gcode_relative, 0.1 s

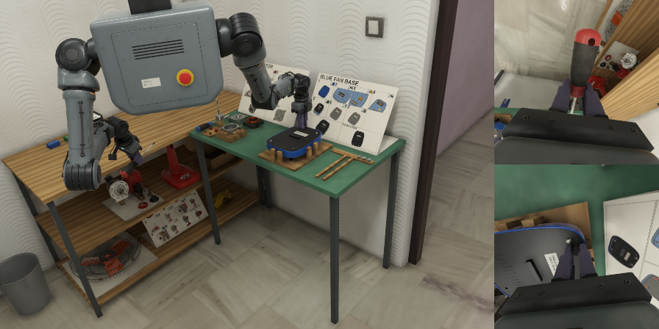R 493 -529 92, 0 0 -100, 58 -82 0, 14. L 312 222 144, 37 -11 -92, 67 72 19, 27. Base. Camera -1214 -107 933, 86 -7 -51, -14 -98 -11

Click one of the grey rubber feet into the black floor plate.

T1 G91 G1 X0.0 Y0.0 Z0.0 A0.0 B0.0 C0.0 S27.3
T2 G91 G1 X0.0 Y0.0 Z0.0 A0.0 B0.0 C0.0 S0.0
